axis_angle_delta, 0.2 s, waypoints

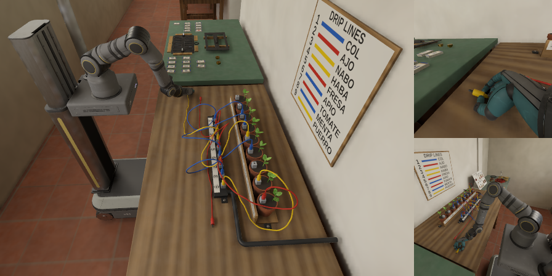R 454 175 820, -9 74 -67, 100 6 -7, 1, tips 15 31 90, 15 52 91, 5 36 59. Base. Camera 514 -1036 1613, 4 71 -70, 100 -5 0

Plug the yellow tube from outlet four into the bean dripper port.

position: -0.1 0.0 -0.1; rotation: 0.40 0.89 -0.20 0.3; gripper: 0.0; thumb: 0.1 0.5 -0.2; index: 0.0 -0.3 -0.1; middle: 0.0 0.0 -0.3
base: 0.0 0.0 0.0
